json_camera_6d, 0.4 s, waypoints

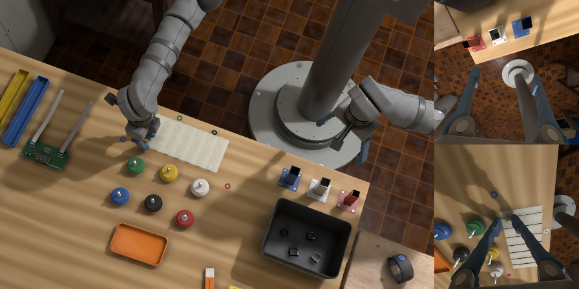R -195 -15 1562, -3 35 94, 37 -87 34, 23. L 319 -12 1451, -4 35 94, -68 -70 23, 124. Camera 1492, 4 -35 -94
{"right": {"position": [-0.195, -0.015, 1.562], "rotation": [-0.928, -0.358, 0.100, 0.370, -0.865, 0.338], "gripper": 0.023}, "left": {"position": [0.319, -0.012, 1.451], "rotation": [-0.733, 0.626, -0.266, -0.679, -0.698, 0.229], "gripper": 0.124}}

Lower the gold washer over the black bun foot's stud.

{"right": {"position": [-0.195, -0.020, 1.547], "rotation": [-0.740, -0.562, 0.370, 0.672, -0.633, 0.384], "gripper": 0.023}, "left": {"position": [0.319, -0.012, 1.452], "rotation": [-0.733, 0.626, -0.266, -0.679, -0.698, 0.229], "gripper": 0.124}}
